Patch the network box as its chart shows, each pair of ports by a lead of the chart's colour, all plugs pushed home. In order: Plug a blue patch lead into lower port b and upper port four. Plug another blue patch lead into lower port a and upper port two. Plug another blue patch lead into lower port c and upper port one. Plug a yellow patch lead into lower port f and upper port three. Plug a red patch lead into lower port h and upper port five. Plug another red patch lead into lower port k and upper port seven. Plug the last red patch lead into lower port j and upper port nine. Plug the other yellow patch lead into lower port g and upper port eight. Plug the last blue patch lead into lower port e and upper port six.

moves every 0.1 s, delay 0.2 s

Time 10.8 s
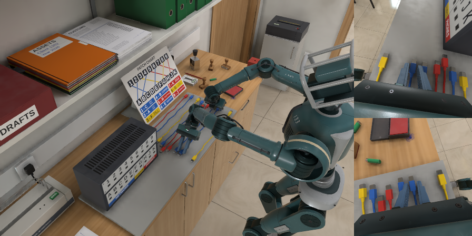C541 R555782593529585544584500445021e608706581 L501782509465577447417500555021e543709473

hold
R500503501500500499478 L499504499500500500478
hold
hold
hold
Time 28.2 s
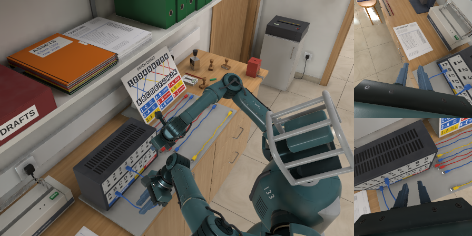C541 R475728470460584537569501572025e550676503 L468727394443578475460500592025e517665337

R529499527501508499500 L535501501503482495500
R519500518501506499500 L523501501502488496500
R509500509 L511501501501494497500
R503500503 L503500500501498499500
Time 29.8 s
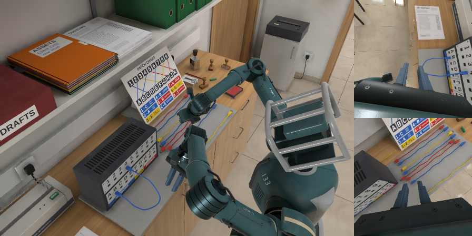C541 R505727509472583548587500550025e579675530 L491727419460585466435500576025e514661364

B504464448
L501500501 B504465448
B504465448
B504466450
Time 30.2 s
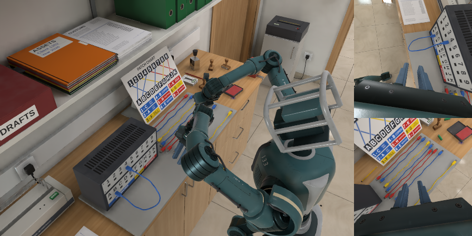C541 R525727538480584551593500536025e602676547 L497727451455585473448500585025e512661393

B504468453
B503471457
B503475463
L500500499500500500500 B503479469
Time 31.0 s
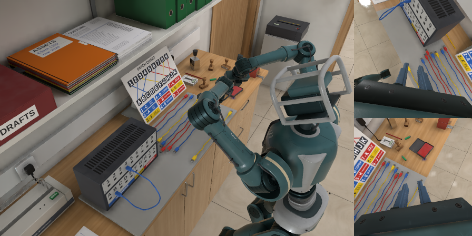C541 R567727578493584554599500512025e643676567 L518727500450585484471500596025e518661441

hold
hold
hold
L500500500
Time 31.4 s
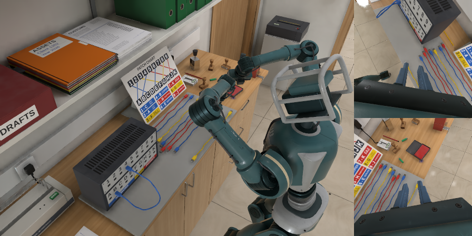C541 R570727579494584555599500510025e646676568 L520727503449585485472500596025e519661443

hold
hold
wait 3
R494510503500504500500 L495510504500495501500
R488521506500510500500 L490521508499490502500
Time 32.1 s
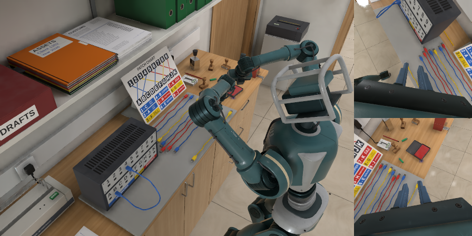C541 R570727579494584555600500510025e646675568 L520727503449585485472500596025e519661443

R481533510499515500500 L484533514498485503500
R476541511499518500500 L480542517498481503500
R473545512500520500500 L479547518498479504500
R472545513500521500500 L478547518498478504500
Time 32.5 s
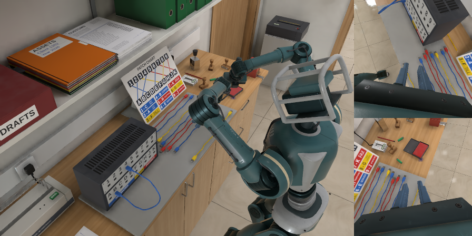C541 R565735582502584554600500496025e637678568 L516736506450583477459500591025e519666451

R473546513499521500500 L478548518497478504500
R474546512499521501500 L479547517497479503500
R478540510500518501500 L482541515497482503500
R483532508501513500500 L486534511498486502500
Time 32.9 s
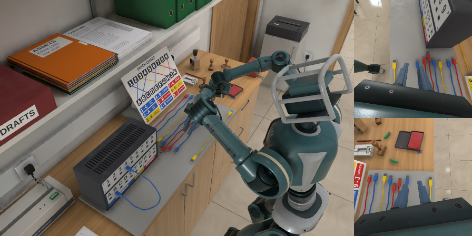C541 R553756587519584550594499465025e615690566 L506756514456579458431500572025e520683469

R490524505500508500500 L492526506499492501500
R496518502500503501500 L496518503500497501500
R499510501 L499510501
R500504500 L500505500
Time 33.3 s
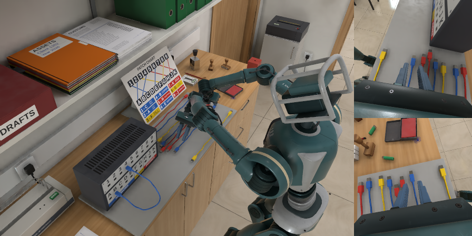C541 R545771591530585544584499446025e601703560 L500772519465577446417501556025e524702479

R499502500 Le497504499
hold
R500500500
hold
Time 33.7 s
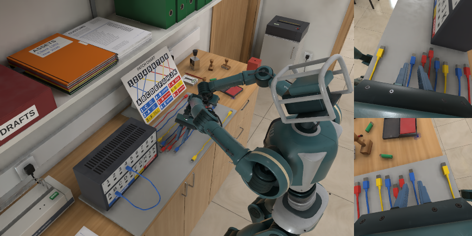C541 R545774591529585544584500445025e601705560 L499775520464576446417500555025e524705479

hold
hold
R504504506 L496505494
R508509512 L493509489
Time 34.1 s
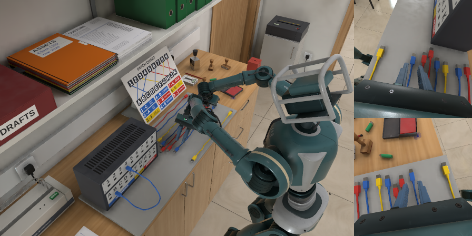C541 R545774591529585544584500446025e601705560 L499775520464577447417500556025e524705479

R508511512 L492511488
R507511510e503501502 L494510489
R505510507e500502501 L496509492
R503508505 L497508496
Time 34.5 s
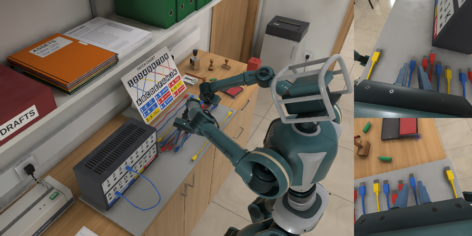C541 R548777595529585544584500446025e603707562 L497779515464577446417500556025e521705477

R502508503 L498508497
R501507502 L498508498
R501504501 L499505499
hold
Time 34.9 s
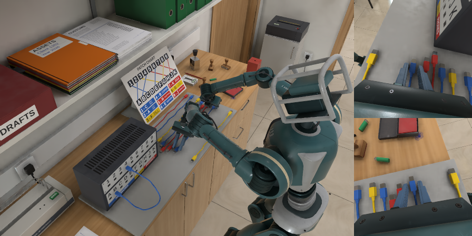C541 R549781597529585544584500445025e603708562 L495782513464577447417500556025e519706475

R500501500500500500475 L500502500500500500475
hold
hold
hold
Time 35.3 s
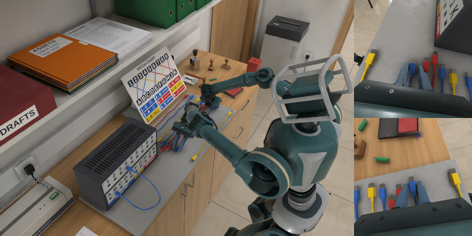C541 R549782598529585545584500446018e603708562 L495783513464576447417499556020e519707475

hold
hold
R500489499 L502489500
R501475498500499500500 L502474501500502499500
R505458496501496500500 L499457504500509500500
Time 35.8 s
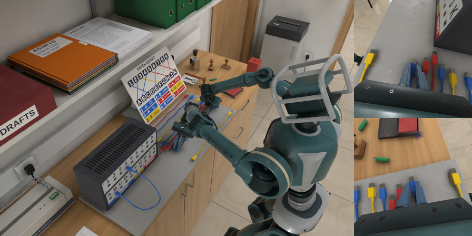C541 R549782598529585545584500446014e603708562 L495783513464576447417499556014e519707475

R509448493501492499500 L499446507499517501500
R512444490501489499500 L499443510498524501500
R514446487502487498500 L499446512498529502500
R514454485502485498500 L500454514498532502500
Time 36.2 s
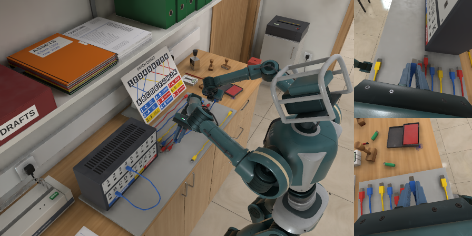C541 R551765596526584547587500452014e609697565 L495766515456576452425500567014e519694472

R512462483502485499500 L502461515499532502500
R511467482503485499500 L504467517499532503500
R510472481503485499500 L505472518500533503500
R508476481503485499500e520482497 L506477518500533503500
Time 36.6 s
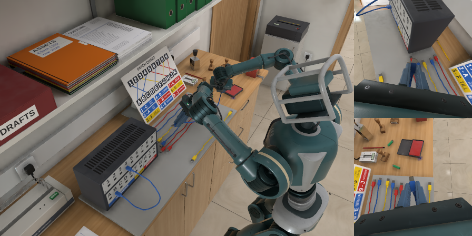C541 R558744589516582555596500472014e622683566 L495745521437573475464500593014e520678464

R505480481502485499500e518484497 L508480518500532503500
R503483481502484500500 L510483518500533503500
R502487481503485500500 L512486519501533502500
R500491481503485500500 L514490519502532502500
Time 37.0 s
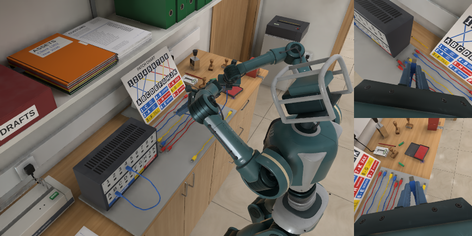C541 R561733580503579561600500495014e631676565 L498734529429570509514501599014e519669455

R498493481502485500500 L516493518502532502500
R498494481502485501500 L516495518502532502500
R498495482502486501500 L515495517502530502500e488505481
R498496486502489500500 L512497513502523501500e491504486
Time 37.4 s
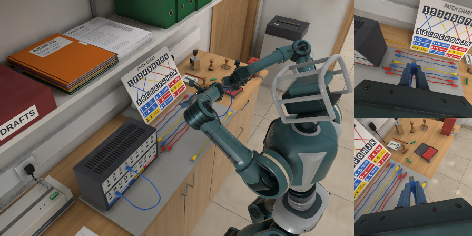C541 R561729572488576563598500519014e636673565 L505729537440567544560501580014e514667445

R499498492501493500500 L507498508501515501500
R499500496 L503499504
R500500499 L501500501500502500500
R500500500500500500500
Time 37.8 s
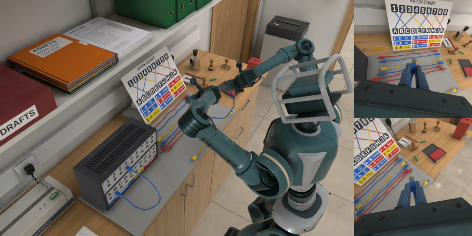C541 R561727566477574563594499535014e639672565 L510727543458564564584501554014e510669439

hold
hold
B500502503
B499507507
